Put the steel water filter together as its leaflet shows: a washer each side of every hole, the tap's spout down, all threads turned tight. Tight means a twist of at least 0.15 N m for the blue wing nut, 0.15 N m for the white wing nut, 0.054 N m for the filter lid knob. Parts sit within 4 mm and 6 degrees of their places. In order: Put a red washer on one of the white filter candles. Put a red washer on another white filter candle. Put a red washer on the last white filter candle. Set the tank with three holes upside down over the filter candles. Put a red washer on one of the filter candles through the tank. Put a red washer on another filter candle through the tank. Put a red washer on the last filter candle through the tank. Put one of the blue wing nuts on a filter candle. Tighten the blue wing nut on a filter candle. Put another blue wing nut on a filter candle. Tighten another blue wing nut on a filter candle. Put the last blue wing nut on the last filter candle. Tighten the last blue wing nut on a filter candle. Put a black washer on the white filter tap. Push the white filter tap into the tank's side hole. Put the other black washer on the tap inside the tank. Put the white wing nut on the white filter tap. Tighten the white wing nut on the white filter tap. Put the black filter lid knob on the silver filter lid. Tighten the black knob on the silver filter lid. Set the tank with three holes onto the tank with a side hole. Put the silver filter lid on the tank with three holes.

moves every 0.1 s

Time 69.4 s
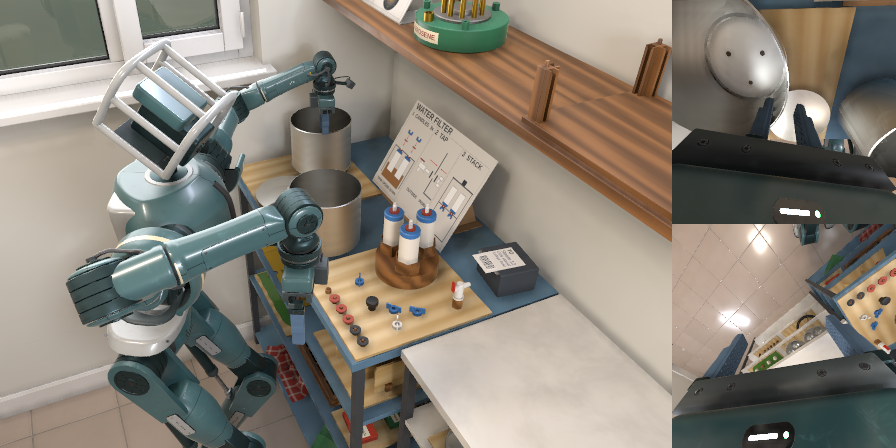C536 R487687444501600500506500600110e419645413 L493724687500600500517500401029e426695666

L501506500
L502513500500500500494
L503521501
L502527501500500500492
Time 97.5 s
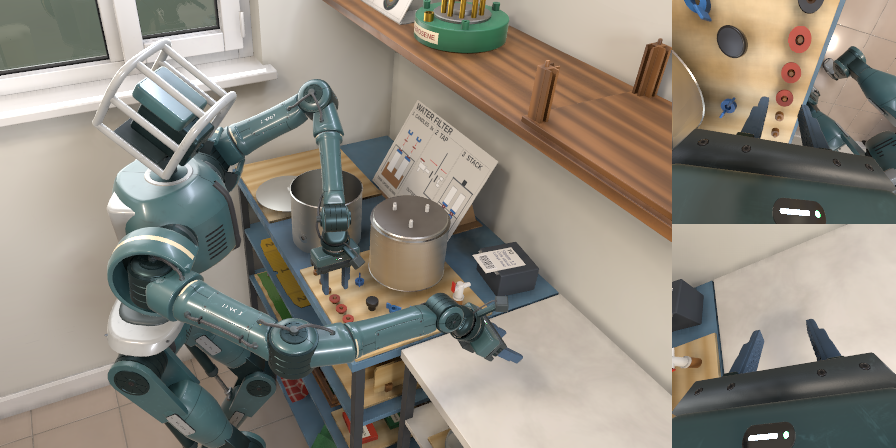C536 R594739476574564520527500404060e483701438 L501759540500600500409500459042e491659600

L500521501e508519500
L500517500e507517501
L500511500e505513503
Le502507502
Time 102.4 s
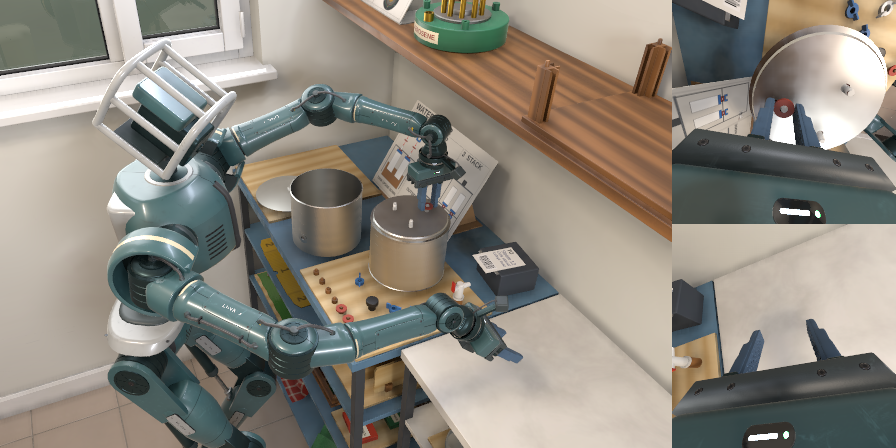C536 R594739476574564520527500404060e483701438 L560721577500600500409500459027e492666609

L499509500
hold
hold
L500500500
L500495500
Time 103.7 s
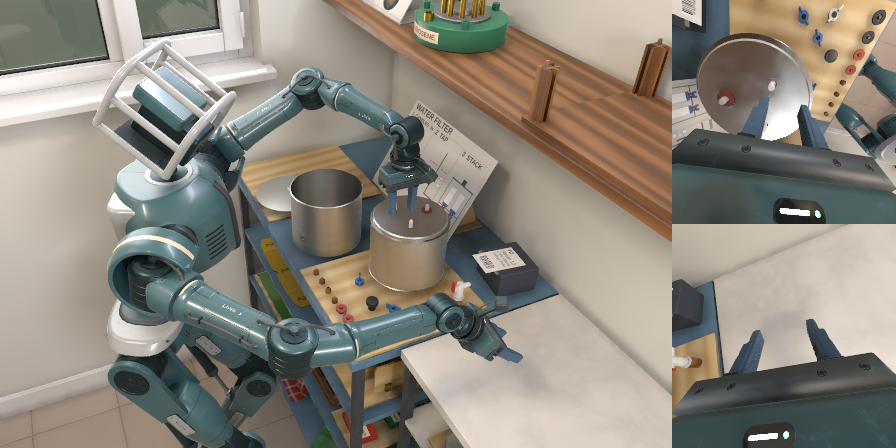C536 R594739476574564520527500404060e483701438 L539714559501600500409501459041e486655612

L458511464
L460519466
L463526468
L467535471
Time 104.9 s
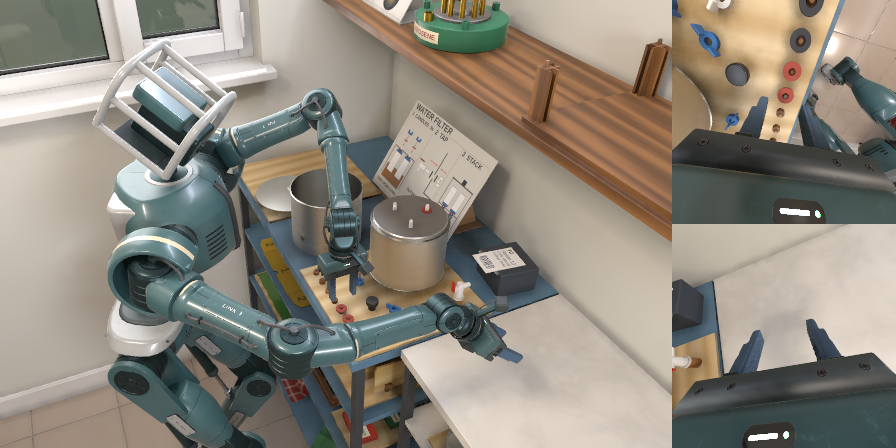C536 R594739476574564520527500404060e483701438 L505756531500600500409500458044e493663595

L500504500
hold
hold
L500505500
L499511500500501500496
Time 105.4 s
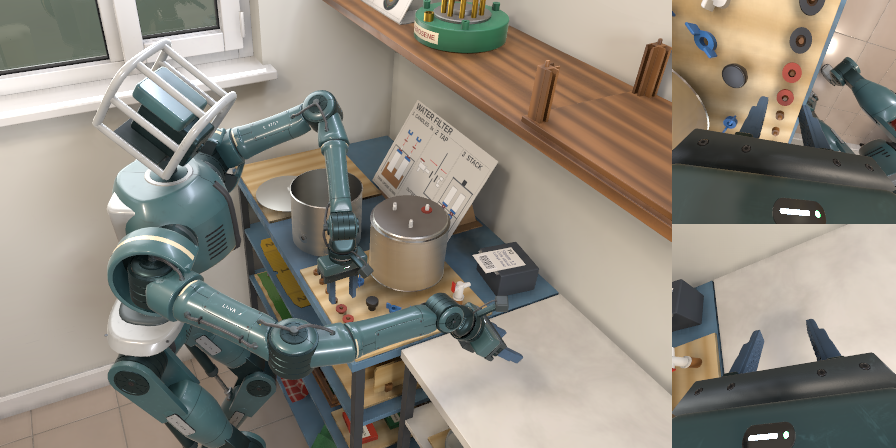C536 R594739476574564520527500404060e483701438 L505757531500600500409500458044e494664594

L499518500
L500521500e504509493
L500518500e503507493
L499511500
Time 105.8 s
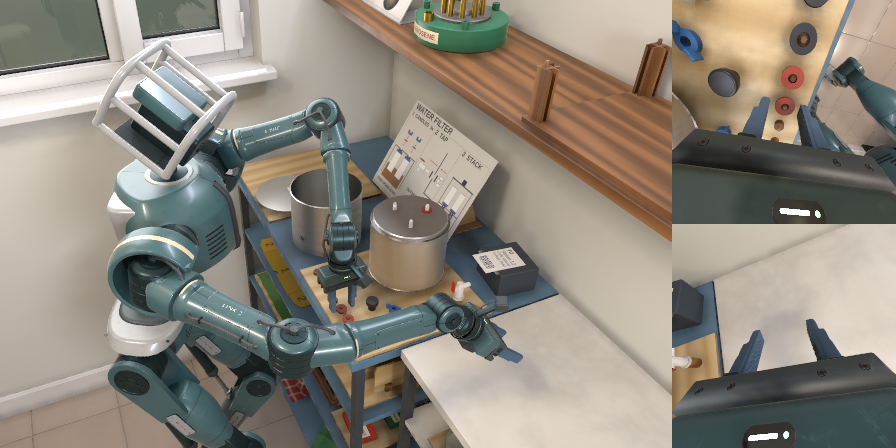C536 R594739476574564520527500404060e483701438 L505765531500600500409500459040e495667592

hold
L500501500
hold
L500500500500500501477
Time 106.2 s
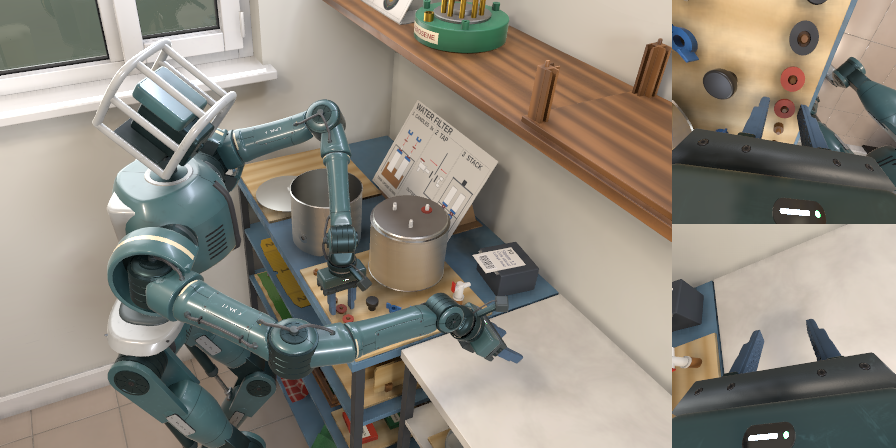C536 R594739476574564520527500404060e483701438 L505767531500600500409500459040e495668591

hold
hold
hold
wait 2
L500496500
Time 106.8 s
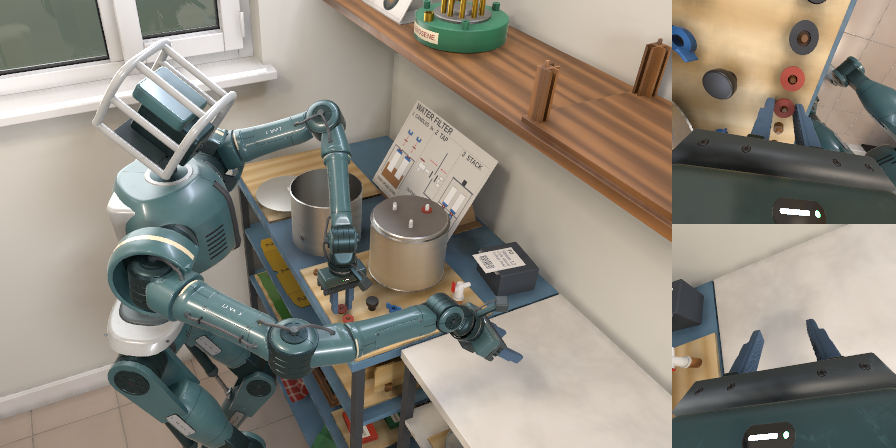C536 R594739476574564520527500404060e483701438 L505767531499600500409500459027e495668592

L500490500
L503480504
L508467511
L512458518500500500500
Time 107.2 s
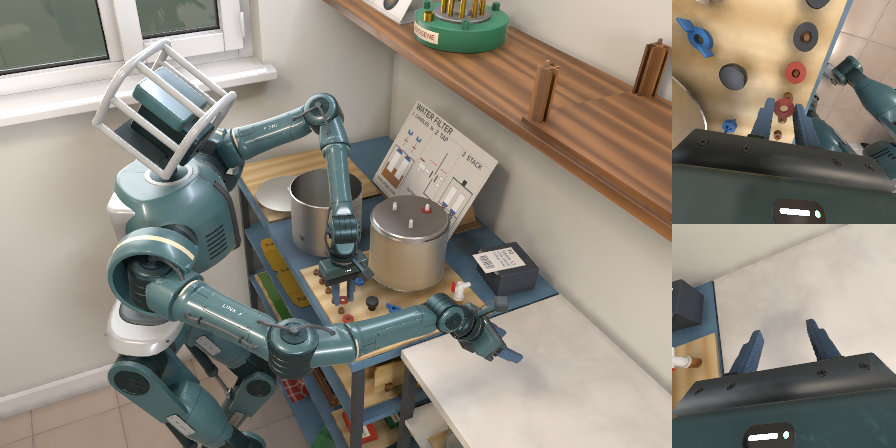C536 R594739476574564520527500404060e483701438 L506758533500600500409500459027e494664596

L516455524
L517455525
L518455526
L518456527e484484524
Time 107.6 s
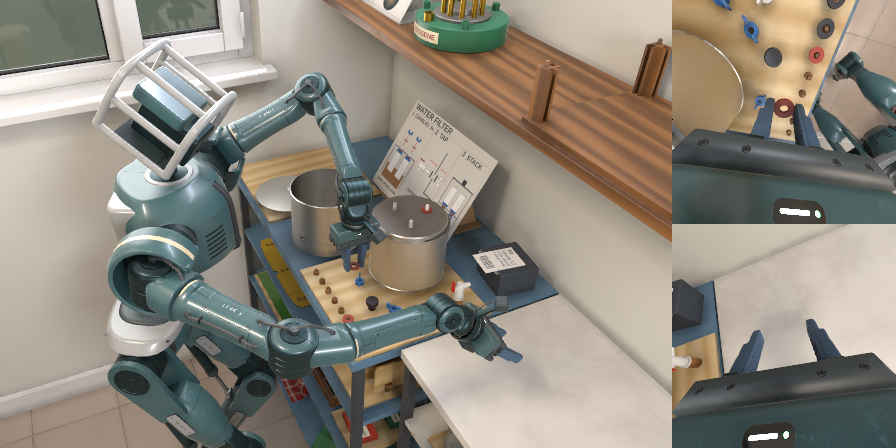C536 R594739476574564520527500404060e483701438 L513739543500600500409500459027e488657609

L519457529
L521459531
L522462533
L524468537501499500500
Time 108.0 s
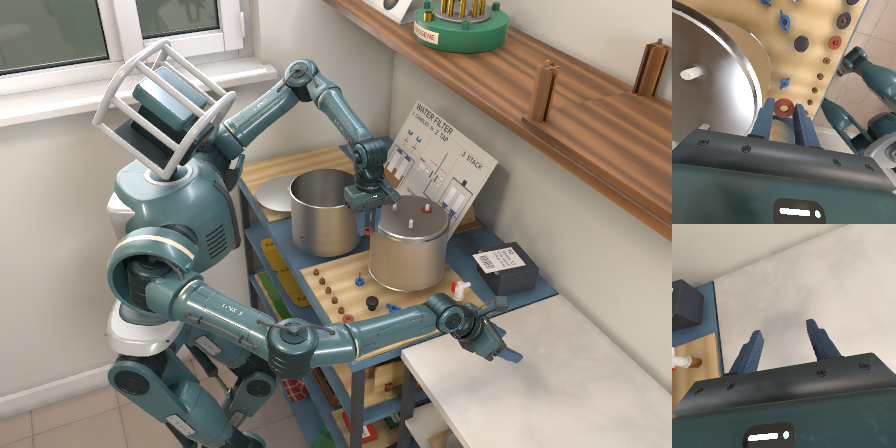C536 R594739476574564520527500404060e483701438 L522722556500600499409500459027e481653618

L526475540
L529482543
L530488545
L525495539e497505509
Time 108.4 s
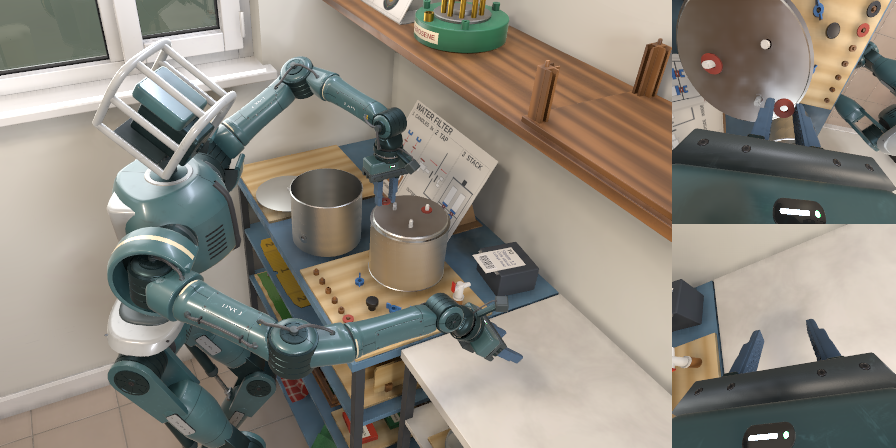C536 R594739476574564520527500404060e483701438 L533713573500600500409500459027e479655625

L517501527
L509503514
hold
L501501501
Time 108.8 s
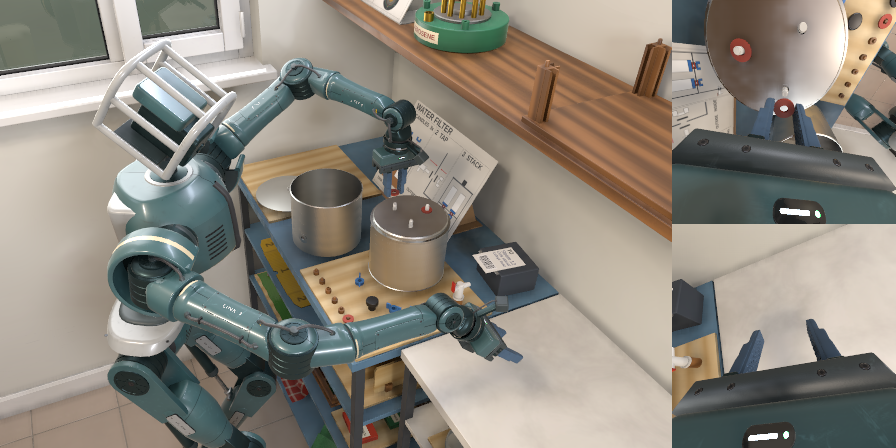C536 R594739476574564520527500404060e483701438 L538713581500600500409500458027e478656627

hold
hold
L501504498
L502507497
L502511495
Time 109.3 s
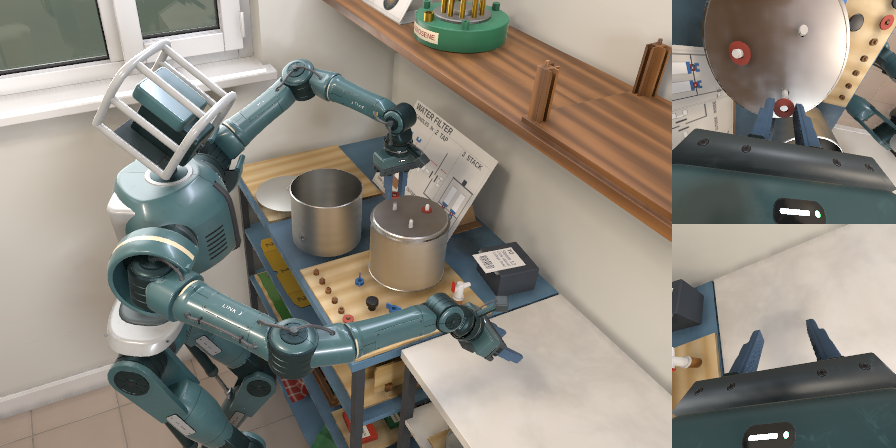C536 R594739476574564520527500404060e483701438 L539715580500600500409500458027e479657626

L502514495
L501513497
L501510499
L500507500
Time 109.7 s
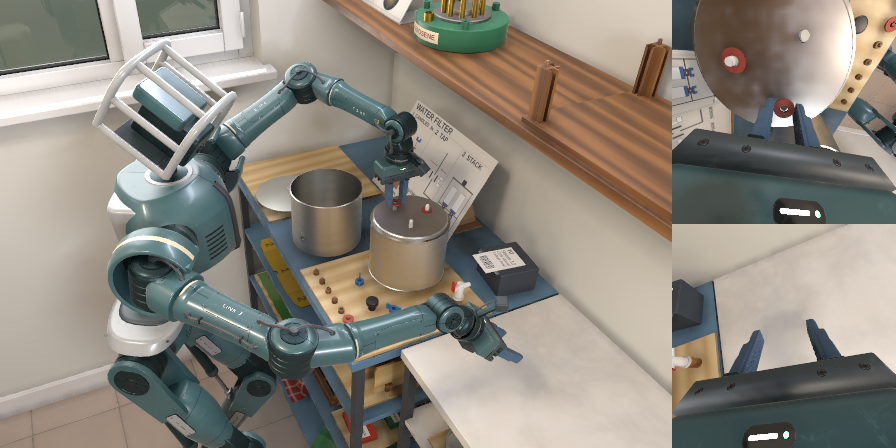C536 R594739476574564520527500404060e483701438 L539720579500600500409500458027e481659626

L500505500
hold
hold
hold
L500505500
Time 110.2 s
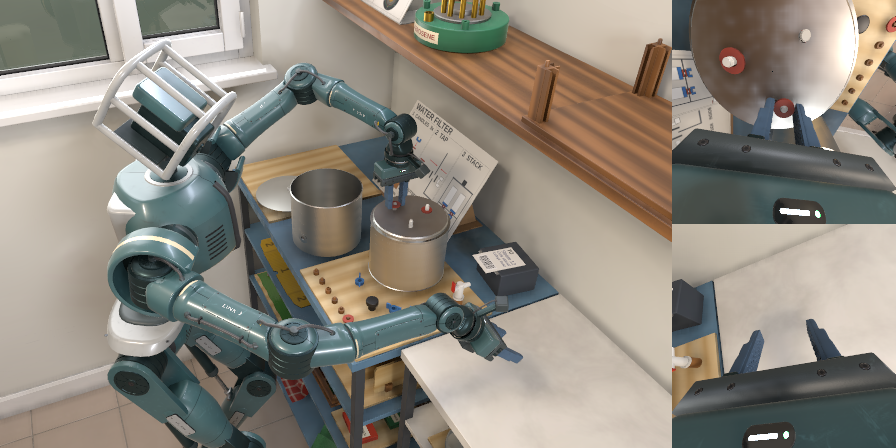C536 R594739476574564520527500404060e483701438 L539721579500600500409500458027e481659626

L500510500500500500511
hold
L499503500
L499501500
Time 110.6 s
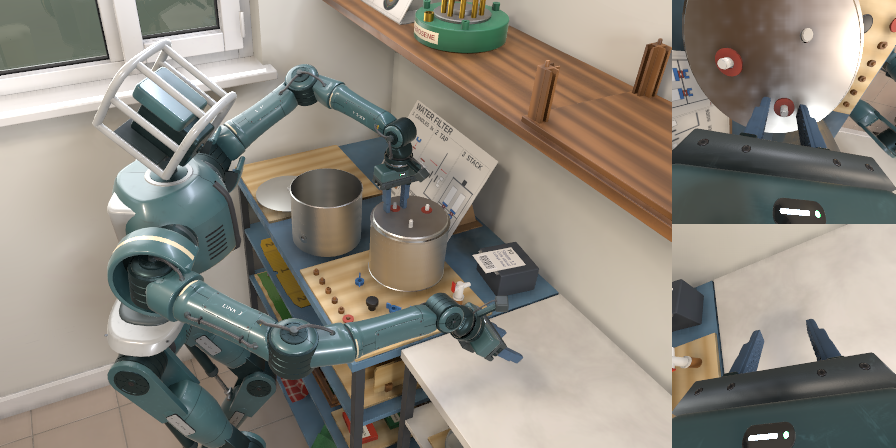C536 R594739476574564520527500404060e483701438 L539724579500600500409500458038e481660626

L499500500
L500493500
L500485497
L498476483
L495473466
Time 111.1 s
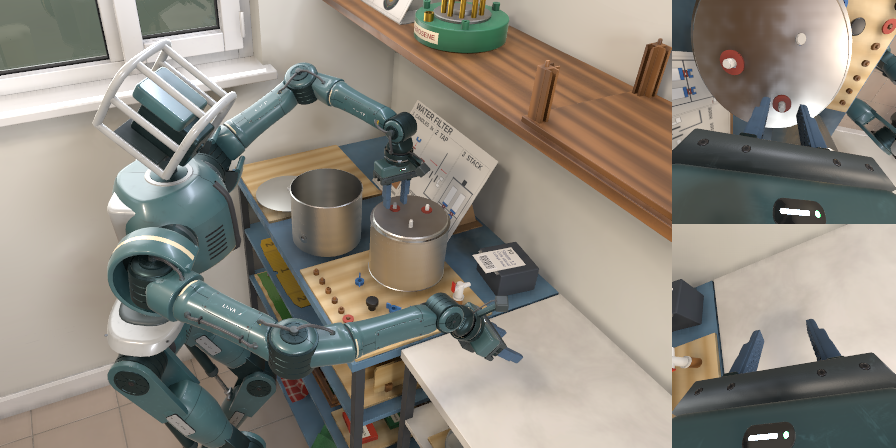C536 R594739476574564520527500404060e483701438 L539720578500600500409500458038e481658625

L491480452e506484471
L486493446500500500503e507487468
L481508445e508493469
L478517446
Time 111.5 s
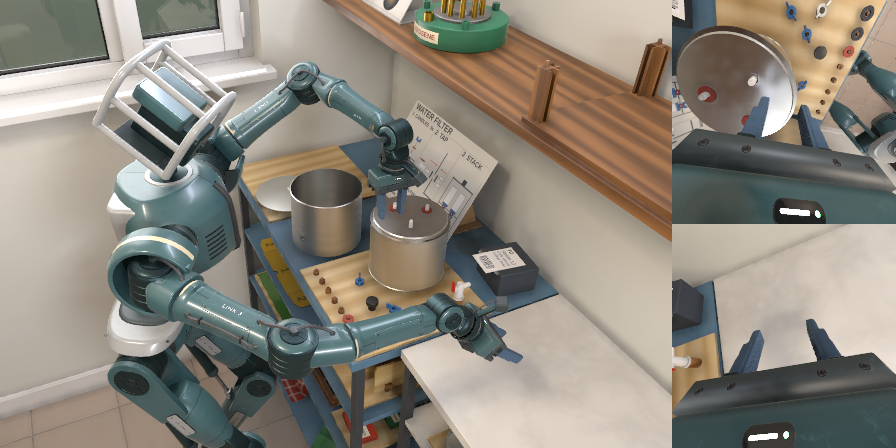C536 R594739476574564520527500404060e483701438 L533715555500600500409500458041e484653612

L477523449
L475527451
L475531454
L475533457499501500503
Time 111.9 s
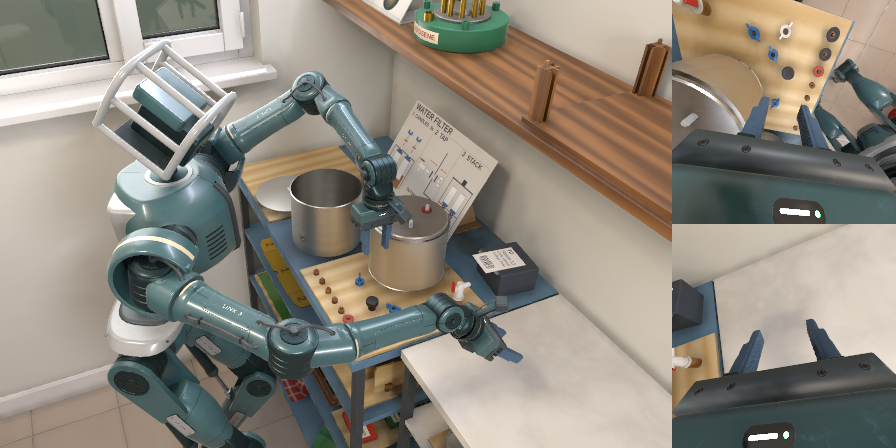C536 R594739476574564520527500404060e483701438 L524724537500600501409500458041e488655599

L475538462e508508469
L475542468
L477549481
L480552493
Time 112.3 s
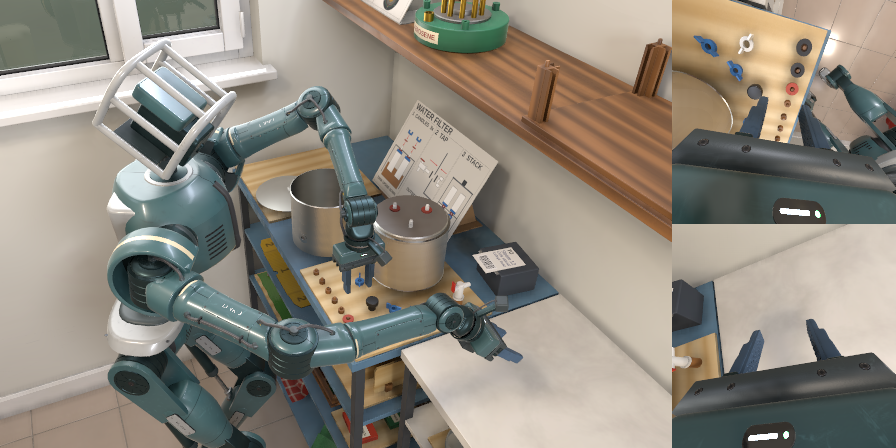C536 R594739476574564520527500404060e483701438 L514741522500600500409500459044e492659588

L487543500
L494528501
L498514501
hold
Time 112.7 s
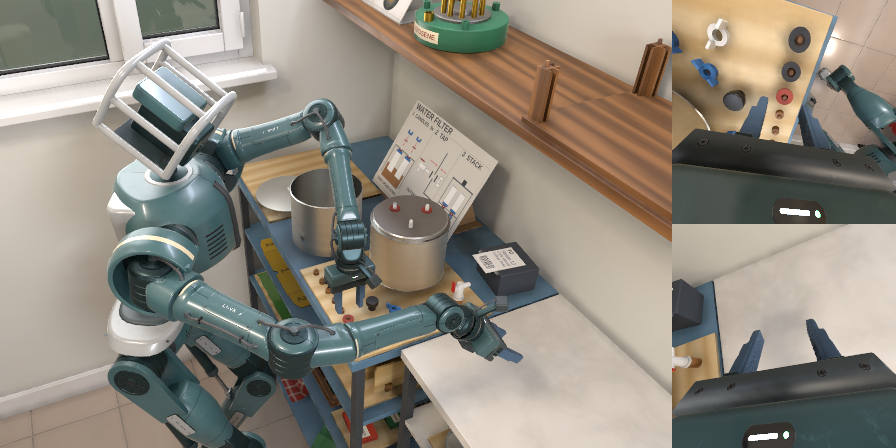C536 R594739476574564520527500404060e483701438 L509757522500600500409500459044e494665585

hold
hold
L500505500
L500512500500500500496
L500518500
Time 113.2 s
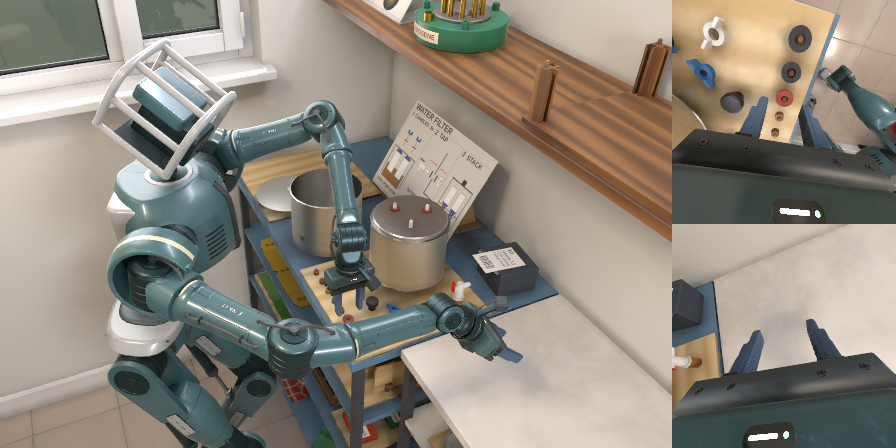C536 R594739476574564520527500404060e483701438 L509759522500600500409500459044e495666585

L500521500
L500517500
L500511500
hold
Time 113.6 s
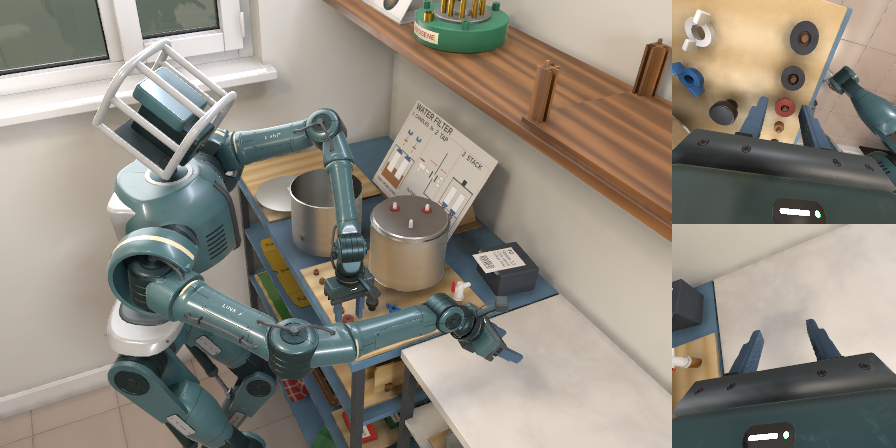C536 R594739476574564520527500404060e483701438 L509766522500600500409500459042e496670583

L500501500
hold
L500500500500500499477
hold
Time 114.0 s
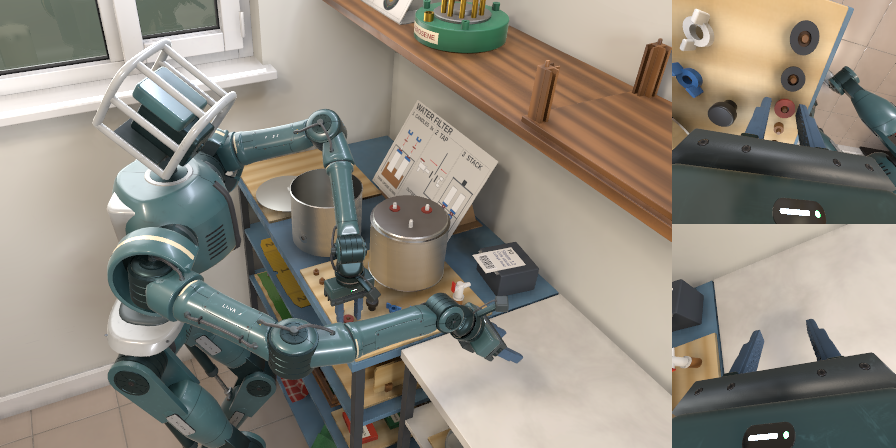C536 R594739476574564520527500404060e483701438 L509767522500600500409500459031e496670583

hold
hold
L500496500
L500489500e497491501
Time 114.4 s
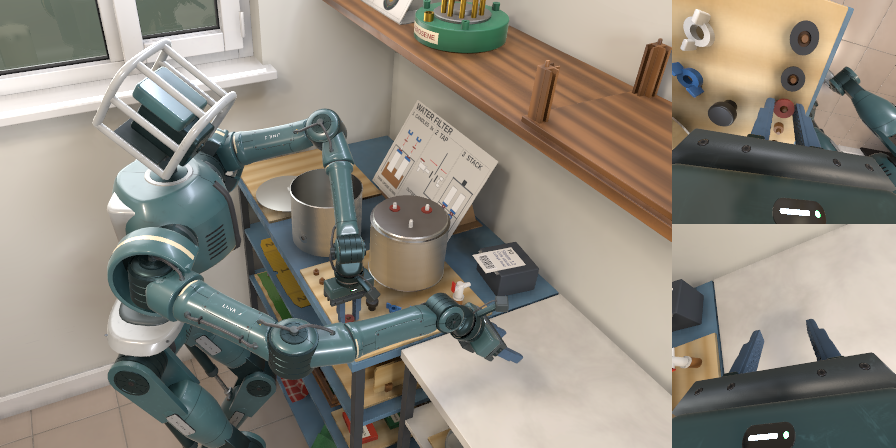C536 R594739476574564520527500404060e483701438 L509767522500600500409500459027e496670583

L504477505
L511464512
L518455519
L522452523
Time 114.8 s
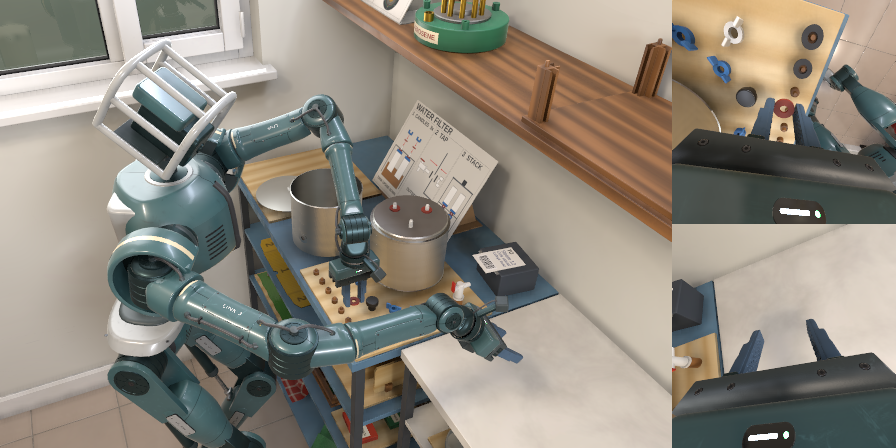C536 R594739476574564520527500404060e483701438 L513752526501600500409501459027e493663590

L523452525
L524453526
L525455528
L527457529
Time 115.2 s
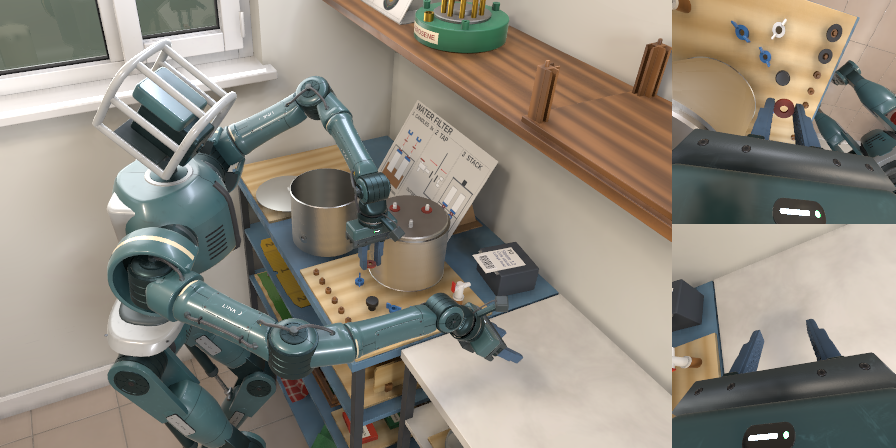C536 R594739476574564520527500404060e483701438 L523732537500600500409500459027e489657601

L529461532e492491515
L532465535
L534471537501499500500
L536478540
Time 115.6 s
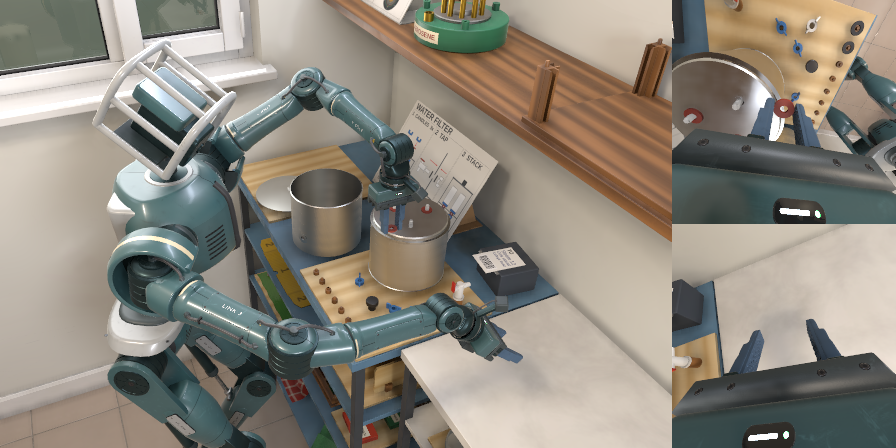C536 R594739476574564520527500404060e483701438 L536717551500600499409500459027e486654608

L532486535
L523494526
L513499514
hold
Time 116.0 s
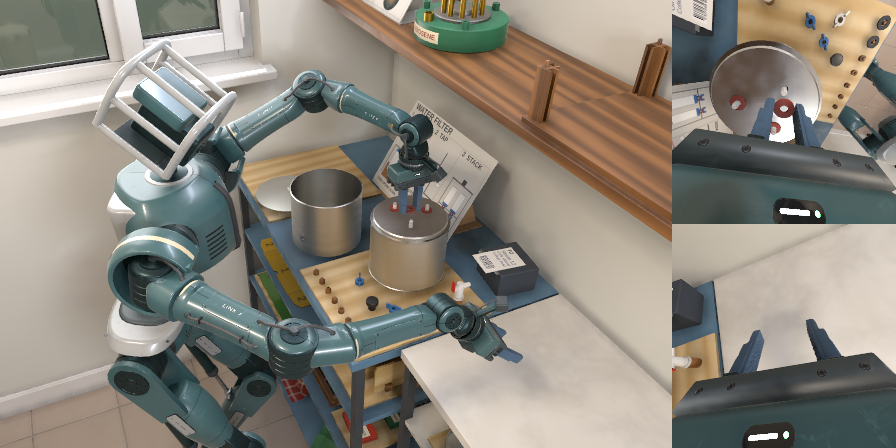C536 R594739476574564520527500404060e483701438 L546713563500600500409500458027e487657610

L501500501
hold
hold
L501504497
L501507495
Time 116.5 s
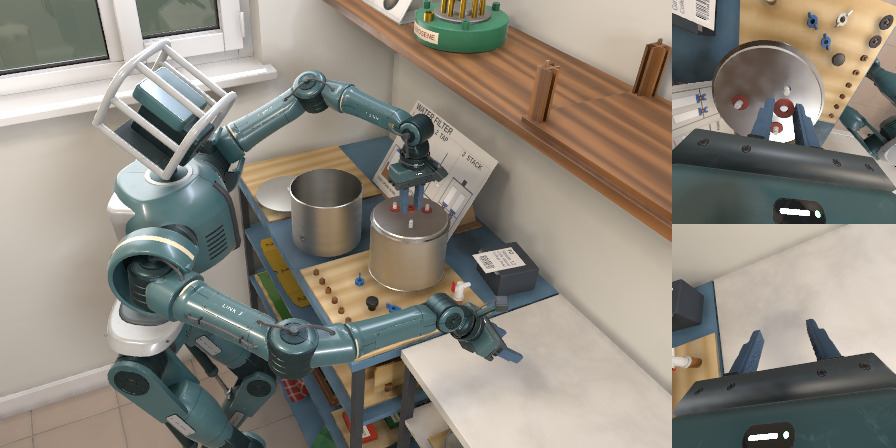C536 R594739476574564520527500404060e483701438 L547714563501600500409501458027e488657609

L502512494
L502514494
L502514496
L500511499
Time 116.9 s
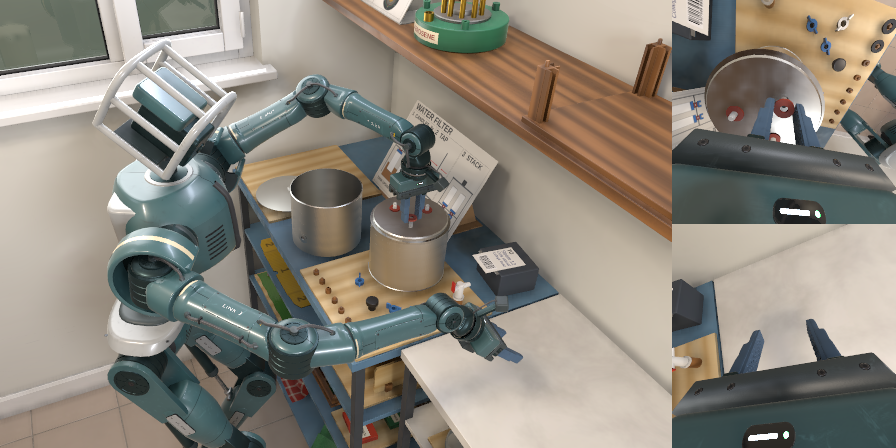C536 R594739476574564520527500404060e483701438 L547719560500600500409500458027e489660608

L500507500
L500504501
L500502500
hold
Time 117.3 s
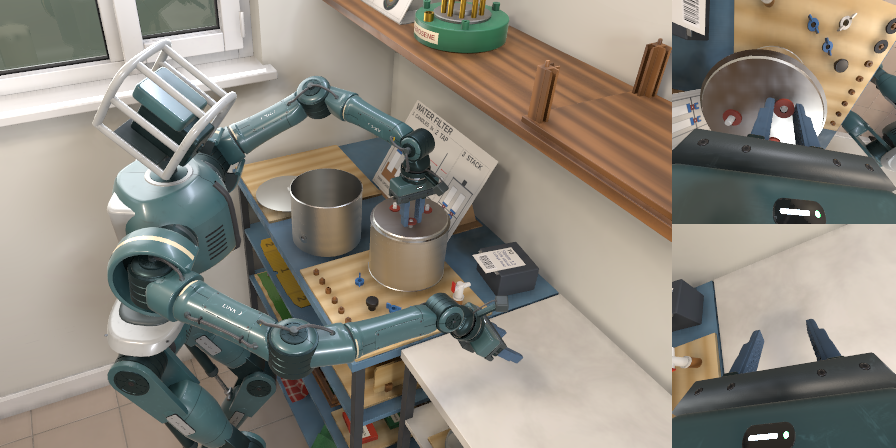C536 R594739476574564520527500404060e483701438 L547721560501600500409501458027e489660608

hold
hold
L500505500
L500510500500500501511
hold
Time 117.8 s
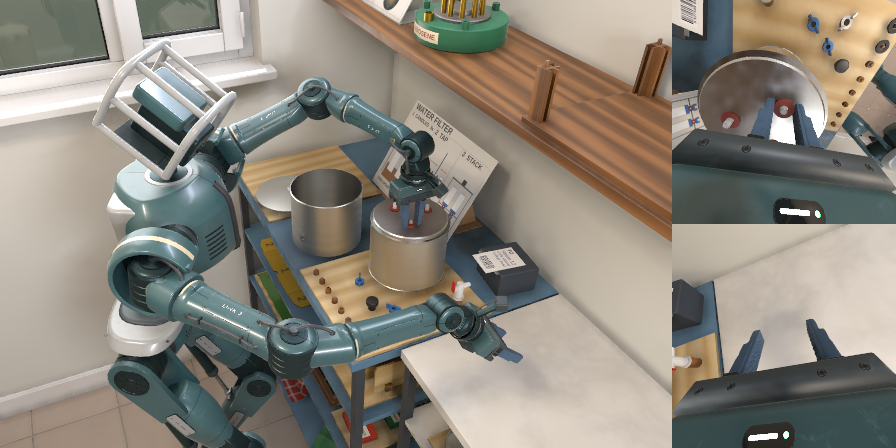C536 R594739476574564520527500404060e483701438 L547723560500600500409500458030e490661608

L500503500
hold
L500500500
L500494500
L499487497
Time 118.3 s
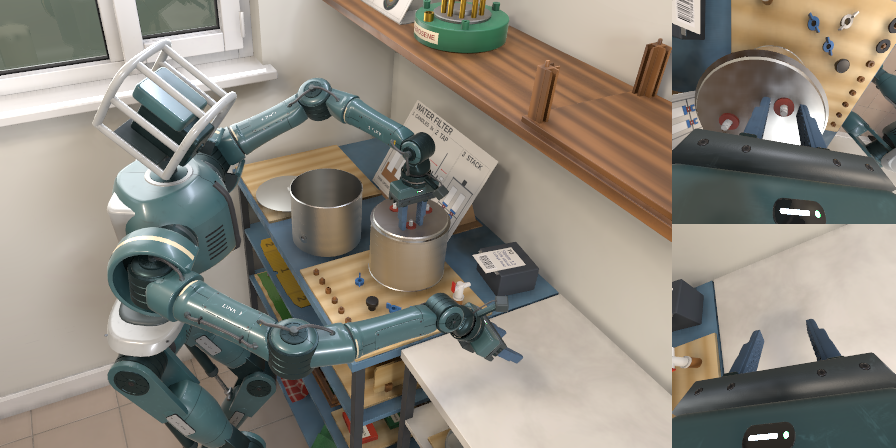C536 R594739476574564520527500404060e483701438 L547723560500600500409500458038e490661608

L494484482500495499500e497487488
L488488465500489499503
L484496452500485500500
L482506448500482500500
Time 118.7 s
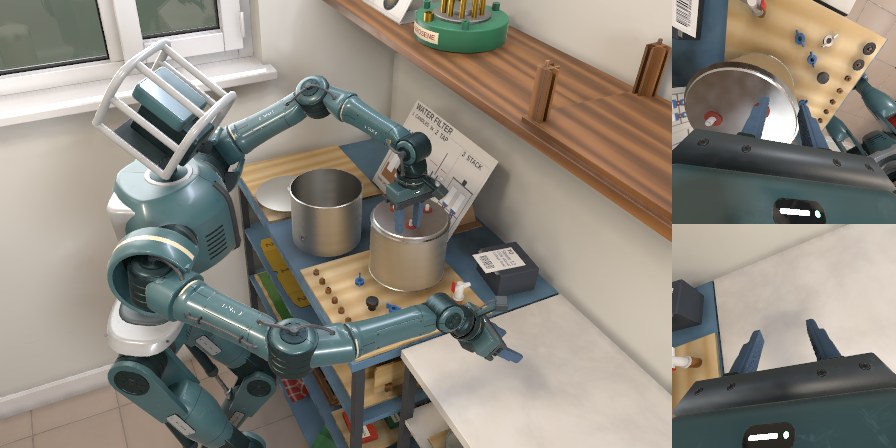C536 R594739476574564520527500404060e483701438 L543718548500600500415500447041e490657600

L484523455500480500500
L487538465500479500500
L492551479499480500500
L496556490499481500503e508517488
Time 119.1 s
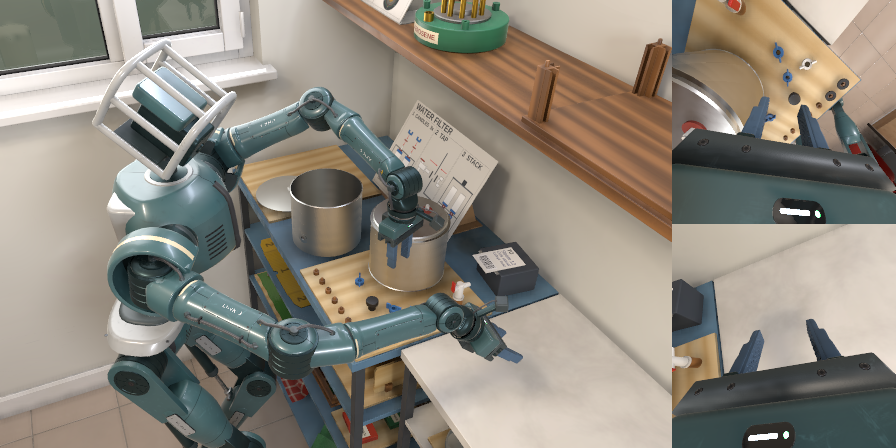C536 R594739476574564520527500404060e483701438 L538733533500600500435500424041e492661590

L498558498500483500500e509522491
L499555500500485500500e511530497
L499544500500491500500e509527500
L500528500e505517499
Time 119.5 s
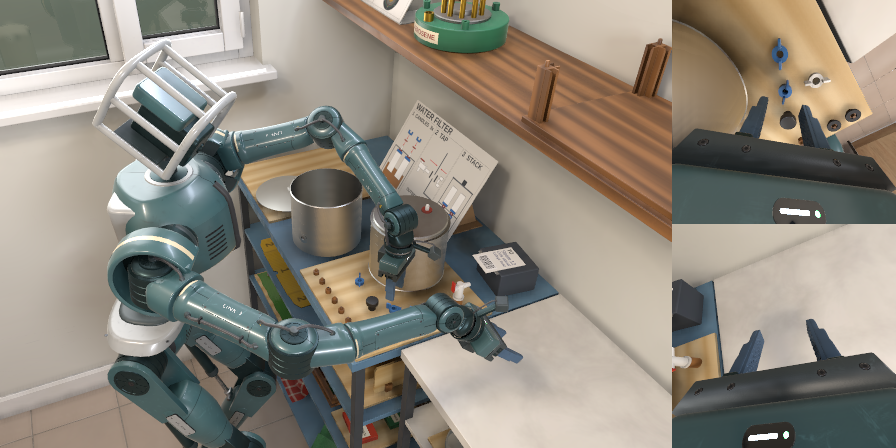C536 R594739476574564520527500404060e483701438 L537753532499600500451500413044e496672588

L500513500500499499500
hold
hold
hold
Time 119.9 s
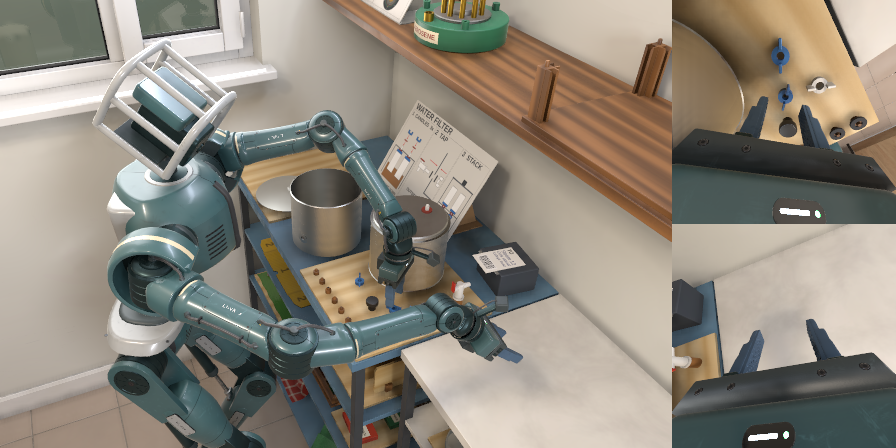C536 R594739476574564520527500404060e483701438 L537758532500600500453500412044e497673588

L500506499500500500497
L500513499
L500519499
L501521499
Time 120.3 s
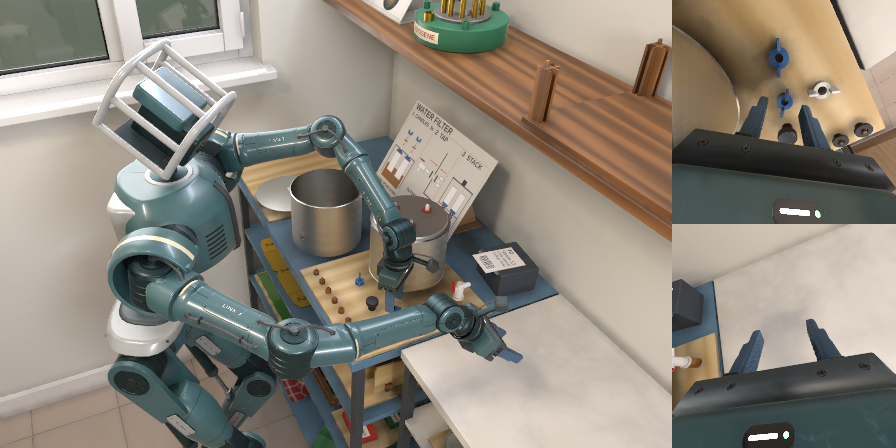C536 R594739476574564520527500404060e483701438 L537763532500600500453500412044e497676587

L500518500e503515500
L500511500
L500505500499500500471
hold
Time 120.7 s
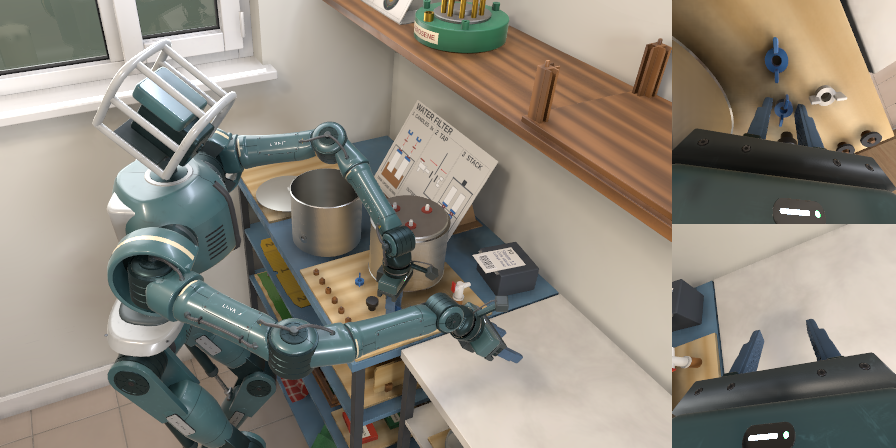C536 R594739476574564520527500404060e483701438 L537768531500600499453499412028e498680587

hold
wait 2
L500500500
L500494499
L499485497500498500500
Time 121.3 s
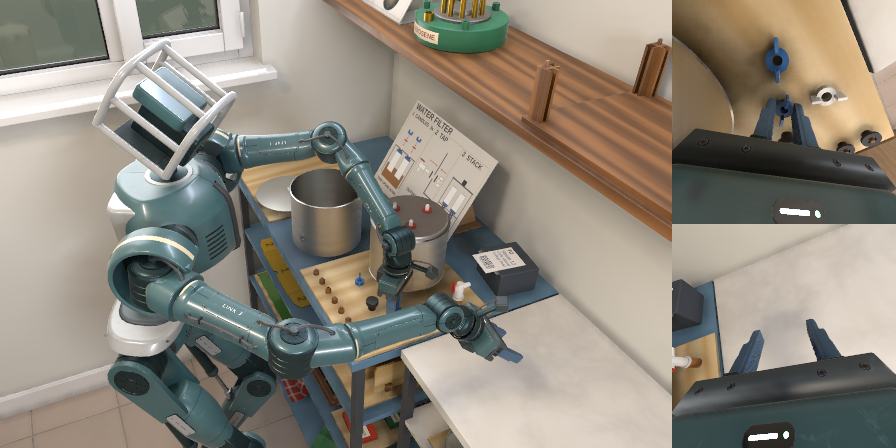C536 R594739476574564520527500404060e483701438 L537768531500600500453499412023e498680587

L499469496500491500500
L500455497500482500500
L501447498500474500500
L501444501500470500500
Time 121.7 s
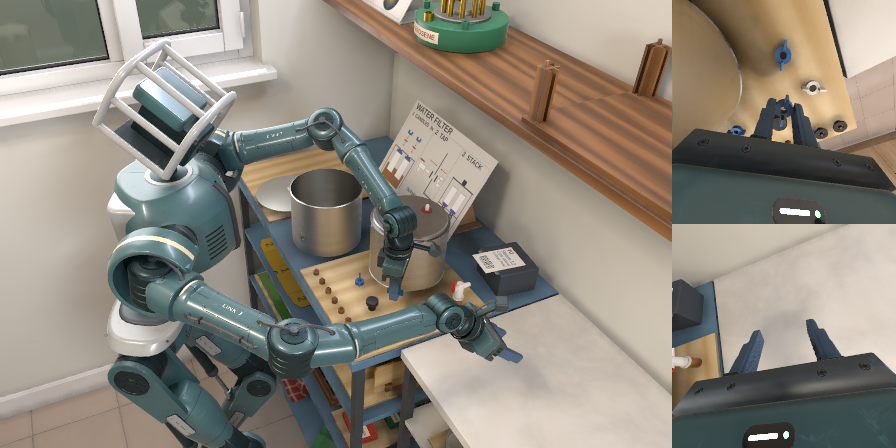C536 R594739476574564520527500404060e483701438 L537751530500600499475499403023e496670588

L503444505501467500500
L506446512501464500500e487469504
L511453522500462501500e488474508
L516459532500462500500e491484517
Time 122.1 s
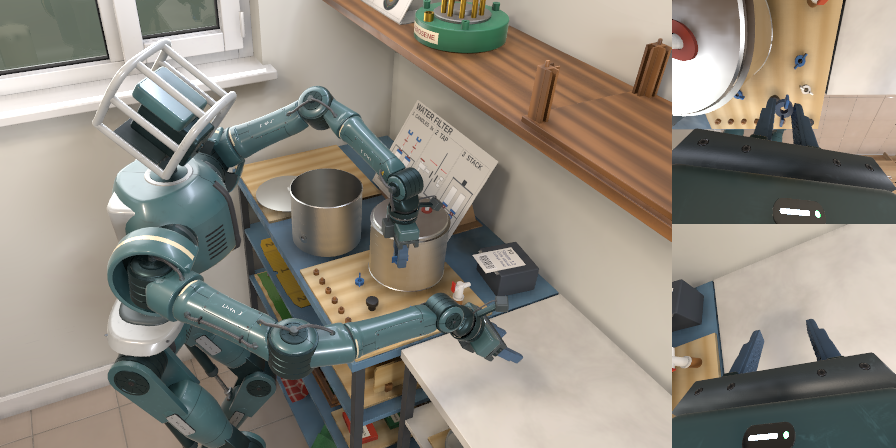C536 R594739476574564520527500404060e483701438 L539728535500600500525500403023e491657590

L520468541500463500500e495494522
L522476546500464500500e498501524
L523482548500466500500e500505523
L524486549501468500500e501506519
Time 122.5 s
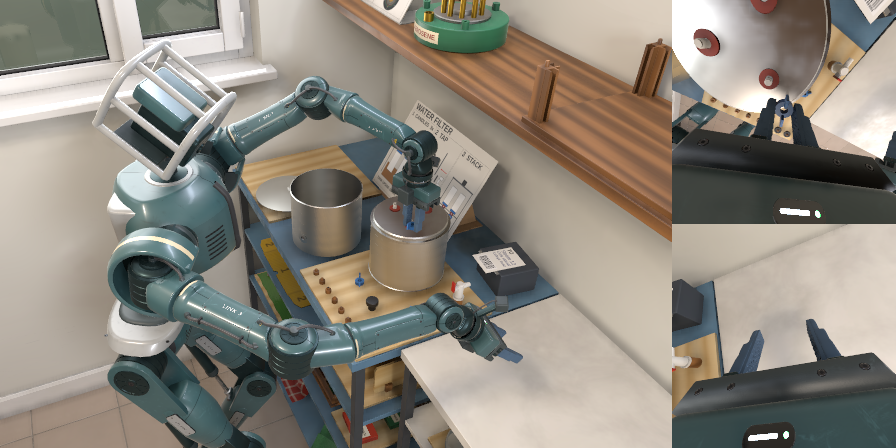C536 R594739476574564520527500404060e483701438 L547718551500600499566500425023e489657600

L525488550501469500500e502509516
L523489548501470500500e502510512
L517495537501477500500e502508507
L511499523501486500500e501504502
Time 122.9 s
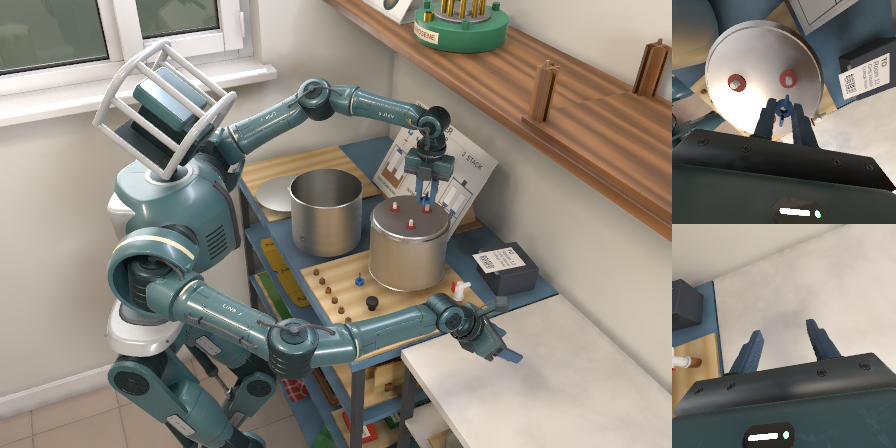C536 R594739476574564520527500404060e483701438 L558713572500600500593500463023e490660605

L505501510500493500500
L502501503500498500500
hold
hold
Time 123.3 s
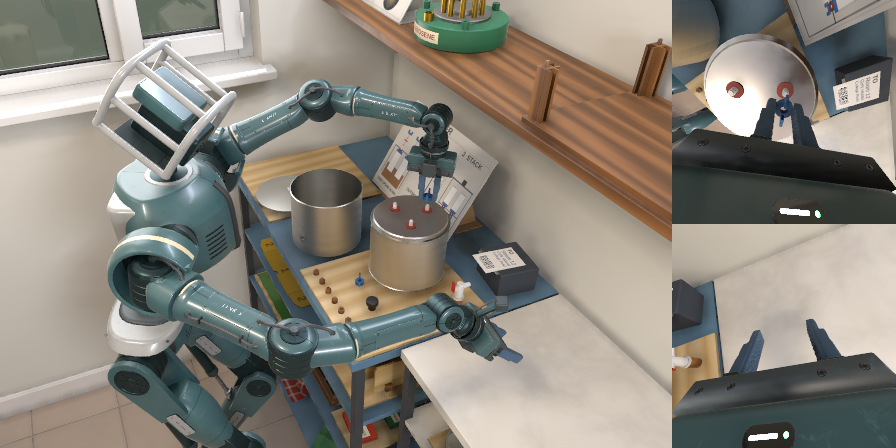C536 R594739476574564520527500404060e483701438 L559713575500600500595500469023e491661605

hold
hold
L500504501
L501509503
L502513505
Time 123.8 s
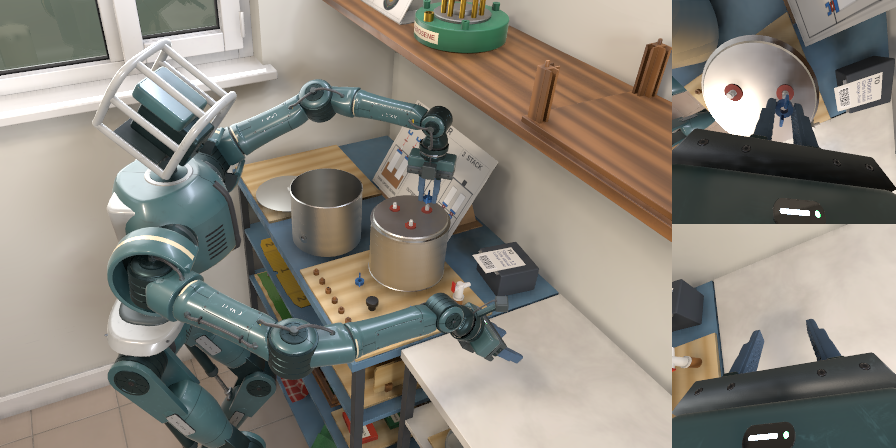C536 R594739476574564520527500404060e483701438 L559715576499600500595500469023e491662606

L502515504
L501513502
L500511501
L500508500
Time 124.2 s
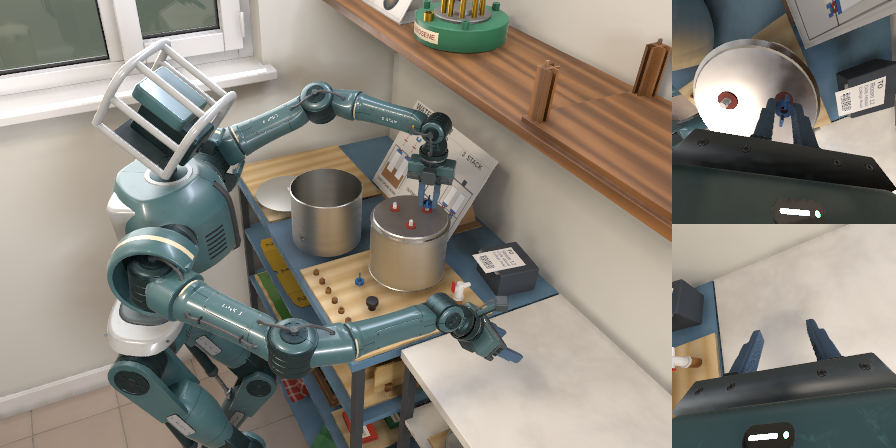C536 R593739476574564520527500404060e483701438 L560720577500600500595500469023e491663607

L500508500
hold
hold
L500501500500523500500
